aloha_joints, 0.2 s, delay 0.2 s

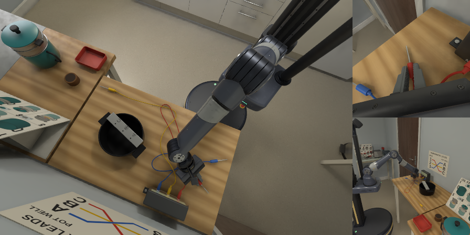R joints 1 64 63 53 62 65, 642 142 16, 8 70 -71, 99 -11 0, 13. Torso joints 498. Base. Camera 696 -11 751, -27 -14 -95, -67 74 7
[0.026, 1.112, 1.104, 0.924, 1.077, 1.128, 0.11, 0.498, 0.000, 0.000, 0.000]

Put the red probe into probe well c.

[0.068, 0.956, 1.179, 0.903, 1.058, 0.984, 0.00, 0.498, 0.000, 0.000, 0.000]
